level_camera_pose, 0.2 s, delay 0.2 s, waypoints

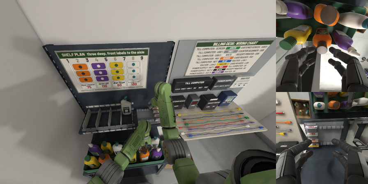R 135 577 471, -3 97 24, -99 0 -10, 53, tips 18 -35 146, 18 34 146, -18 35 146, -18 -34 146. L 56 824 258, 6 97 -24, 97 0 23, 37, tips 19 26 147, 18 -27 147, -18 -27 146, -18 27 146. Base. Camera 1700, 0 65 76, 100 0 0
R534644368497597524401500490053t500500500i500500500m500500500r500500500 L514706314506597476597500523037t500500500i500500500m500500500r500500500 B500500500

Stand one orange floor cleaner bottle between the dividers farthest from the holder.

R534644368497597524401499490053 L514715314505597477597500523020t500491500i500508500m500507500r500493500
